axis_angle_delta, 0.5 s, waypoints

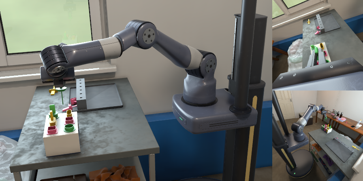R 655 104 288, 0 -79 -62, -100 1 -2, 9. Base. Camera 588 1259 683, -17 -92 -36, -98 20 -4

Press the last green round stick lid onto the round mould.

position: -1.0 1.1 -8.5; rotation: -0.82 0.39 0.42 2.4; gripper: 0.0
base: 0.0 0.0 0.0
